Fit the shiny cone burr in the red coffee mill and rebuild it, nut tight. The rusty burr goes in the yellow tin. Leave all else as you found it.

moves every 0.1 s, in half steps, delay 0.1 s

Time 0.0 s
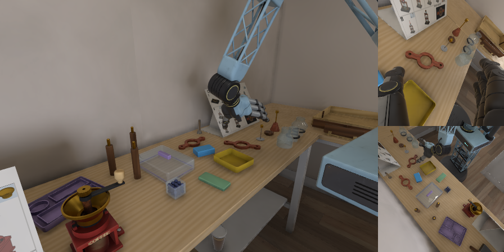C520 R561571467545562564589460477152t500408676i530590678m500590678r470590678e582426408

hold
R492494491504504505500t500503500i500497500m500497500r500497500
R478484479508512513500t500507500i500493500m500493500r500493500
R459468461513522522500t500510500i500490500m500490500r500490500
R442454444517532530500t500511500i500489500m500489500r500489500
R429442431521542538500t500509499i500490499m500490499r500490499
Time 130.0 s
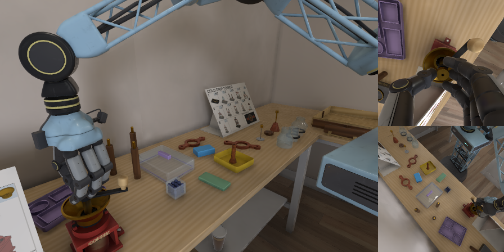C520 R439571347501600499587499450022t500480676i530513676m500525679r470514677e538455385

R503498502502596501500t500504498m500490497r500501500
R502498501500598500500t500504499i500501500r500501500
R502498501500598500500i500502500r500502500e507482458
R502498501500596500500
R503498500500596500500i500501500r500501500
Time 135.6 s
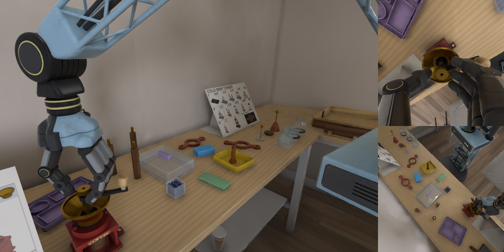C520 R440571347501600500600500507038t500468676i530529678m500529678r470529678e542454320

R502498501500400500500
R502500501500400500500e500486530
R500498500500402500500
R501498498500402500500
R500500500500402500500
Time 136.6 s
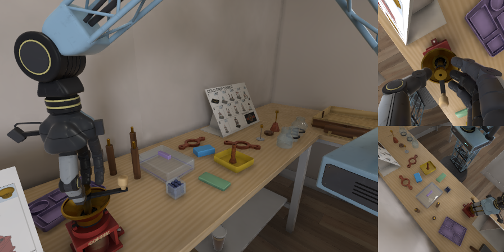C520 R440571347500600501466499594038t500468676i530529678m500529678r470529678e542447339

R502498501500400500500
R500498500500402500500
R500500500500402500500
R502500501500402500500
R502500501500402500500
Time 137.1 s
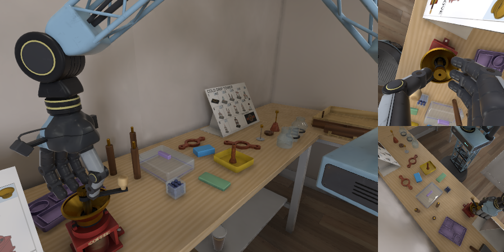C520 R440571347500600501406499533038t500468676i530529678m500529678r470529678e541446349

R502498501500400500500
R500500500498400499500e498502536
R502500501498402499500
R502500501500402500500
R502500501500400500500
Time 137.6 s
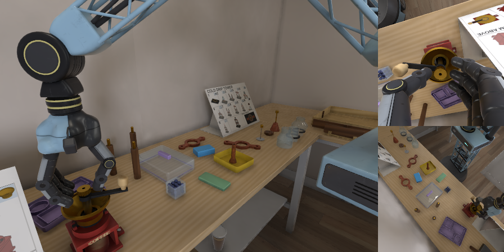C520 R440571347500600500414500448038t500468676i530529678m500529678r470529678e541446359

R500500500500400500500
R499500502500402500500
R500500500500402500500
R500500500500402500500
R500500500500400500500
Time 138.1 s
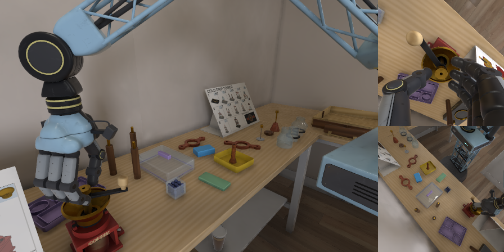C520 R440571347500600500477500403038t500468676i530529678m500529678r470529678e540448369

R500500500500400500500
R502498501500402500500
R502500501500402500500
R500500500500400500500
R500500500500402500500
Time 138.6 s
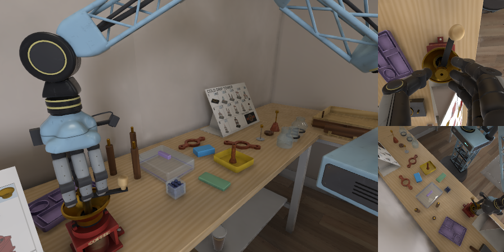C520 R440571347500600500568500426038t500468676i530529678m500529678r470529678e539452379

R500500500500404500500
R502500501498404499500
R500500500498404499500
R500502500500408500500
R501500498499434502500
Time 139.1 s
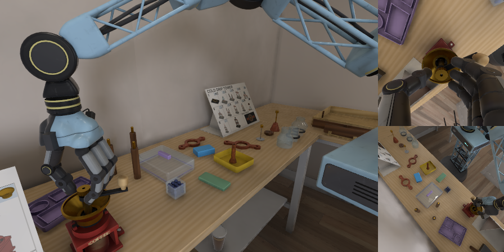C520 R440571347501600500600499504038t500468676i530529678m500529678r470529678e538457388

R503500500500468500500
hold
R498500499500500500500
R500498500t500501500r500499500
Rt500504500i500496500m500497500r500496500
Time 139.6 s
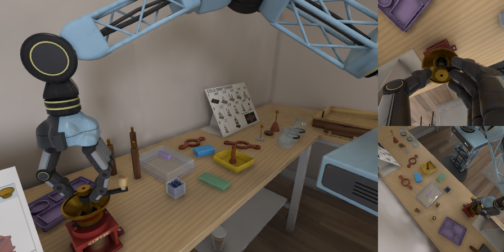C520 R440571347501600500597499526038t500468676i530529678m500529678r470529678e537459391

R501498498499500502500t500508500i500493500m500493500r500492500
Rt500511500i500490500m500490500r500495500
Rt500505500i500495500m500496500r500495500
R498500499t500505500i500495500m500501500r500495500
R497500498t500503499i500500499m500498499r500498500
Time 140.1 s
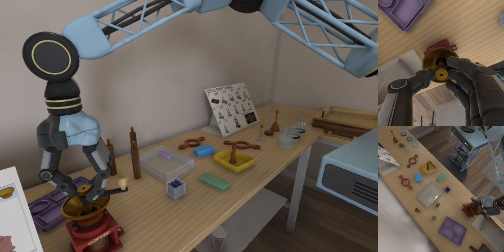C520 R440571346500600500597500526025t500476676i530521678m500524678r470522678e538458392

Rt500508497i500498499m500494498r500497499
Rt500512495i500496498m500490497r500496498
Rm500489497r500495498
Rt500511496i500495499m500488497
R500498500500502500500
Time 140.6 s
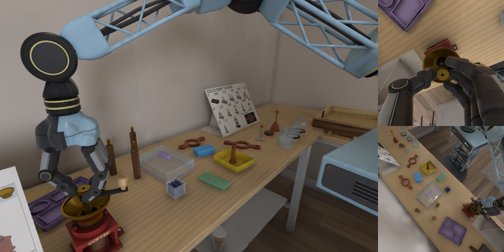C520 R439571346500600500597500526023t500479675i530517676m500526678r470517677e537459391

R502498501500528500500
R502498501500564500500m500487497r500499500
R502498501500590500500
R502498501500596500500
R502498501502598501500
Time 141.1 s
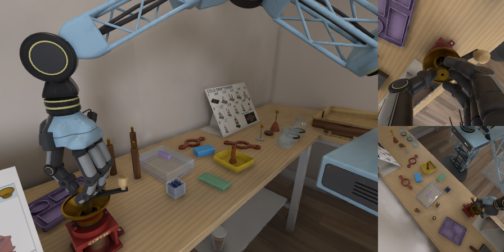C520 R439571347500600499598500480022t500480675i530514676m500525679r470515676e538456388

R502498501502598501500
R502498501500598500500
R502498501500596500500
R503498500500596500500
R503498500502596501500e507482455
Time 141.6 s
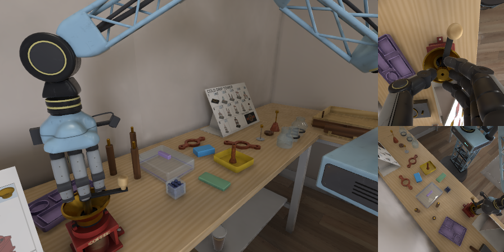C520 R440571347500600500548500412022t500479675i530514676m500525679r470514676e539452379

R503498500502598501500
R501498498500598500500
R501498498500596500500
R501498498500596500500t500512496i500499500m500487496r500499500
R502498497502596501500
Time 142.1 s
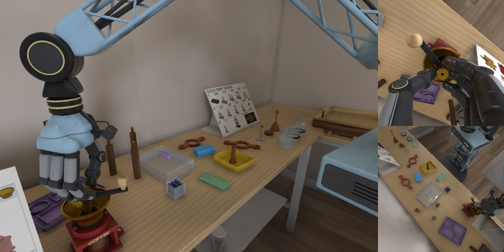C520 R440571347500600500465500406022t500479675i530514676m500525679r470514676e540448369

R501498496500598500500
R501498496500598500500
R500498497500598500500
R500498497500600500500
R498498496500600500500t500511496i500501500m500488496
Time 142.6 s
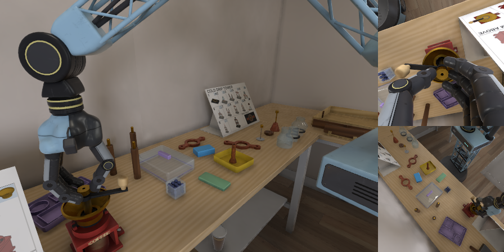C520 R441571347500600500406500467022t500479676i530513676m500524679r470514676e541446359

R498498496500600500500e502498451
R498498496500602500500
R498498496500602500500
R497498498500602500500
R497498498502600501500
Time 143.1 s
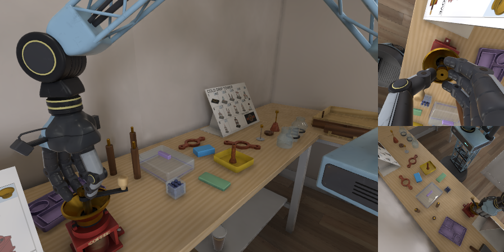C520 R441571347501600499416501554022t500479676i530514676m500524679r470514676e542446348

R497498498502600501500
R497498498500600500500
R497498500500602500500
R497498500500600500500
R497498500500598500500
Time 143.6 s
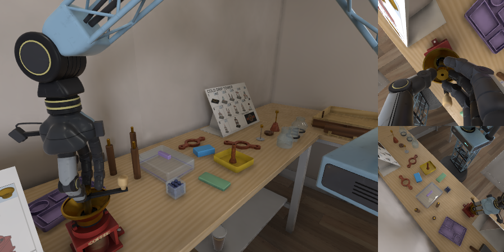C520 R440571346500600500489500599022t500480676i530514676m500525679r470514676e542447339

R497498500500598500500
R497498500500598500500
R499498502500596500500t500509497m500486496e500516457
R499498502500596500500
R499498502500596500500
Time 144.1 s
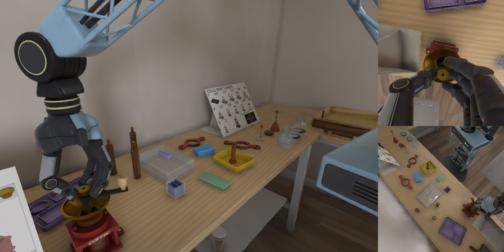C520 R440571346500600499569501573022t500480675i530514676m500526679r470514676e542450329

R500498503500598500500t500507497
R500498503500598500500t500507498r500501500
R502498501500594500500i500500501m500486496
R500498500500566500500m500487496
hold
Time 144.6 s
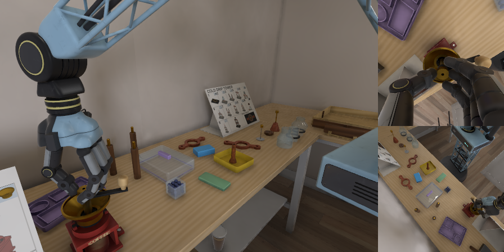C520 R440571347500600500600500504022t500480676i530514676m500525679r470514676e542454320

Rt500507498m500489497
Rt500505498i500501500r500501501
Rt500504498m500491497
Rt500502499m500496499r500501500
R501500498500500500500t500501500i500499500m500500499r500499499
R501500498500498500500t500499500i500501500m500501500r500500499
R503500500500496500500r500501500
R504500501500492500500t500499500i500502500m500501500r500502500
R504500501500488500500t500498500i500503500m500502500r500503500
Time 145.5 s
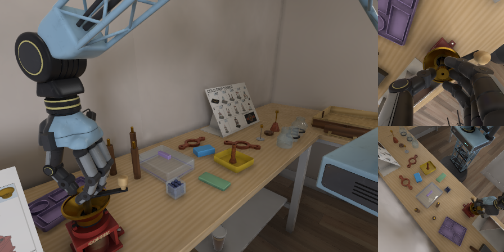C520 R440571347500600500600500492026t500478676i530515677m500527679r470515676e542455319

R503500500500462500500t500493500i500508501m500505500r500507501
R502500501500430500500t500489499i500511501m500507499r500511501
R500498503500408500500i500510501m500504499r500510501
R500498503500402500500t500495499m500501499r500508501e500486533
R500500500500402500500t500499500i500504500m500498500
